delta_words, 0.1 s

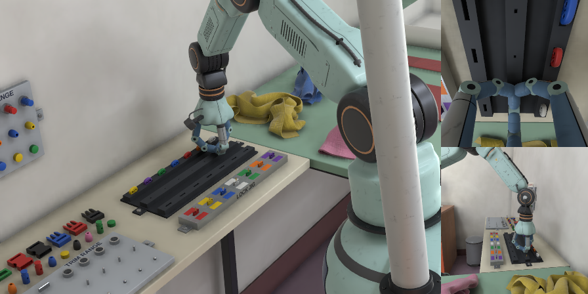R -70 836 1583, 0 100 0, -40 0 92, 0, tips 0 -7 131, 6 4 132, -6 3 131. Base. Camera 855, -3 46 89, 100 7 0

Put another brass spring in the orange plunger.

R right 1 up 7t500507495i489493490m510494491 B500500500
